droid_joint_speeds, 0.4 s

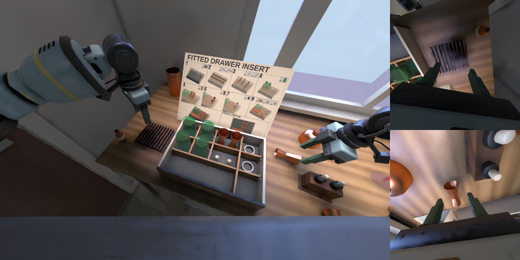R joints 103 87 -85 119 -86 69 -35, 413 -395 77, 13 26 -96, -90 43 -1, 57. L joints 115 36 -81 94 87 -100 8, 538 196 148, -1 6 -100, 76 65 4, 67. Torso joints 397. Base. Head 0 52. Camera 193 0 494, 62 0 -79, 0 -100 0

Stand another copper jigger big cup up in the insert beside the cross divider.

[-0.06, 0.09, -0.03, -0.06, 0.04, -0.12, -0.11, 0.48, 0.00, 0.00, 0.00, 0.00, 0.00, 0.00, 0.00, 0.39, 0.000, 0.000, 0.000, 0.000, 0.00, 0.00]
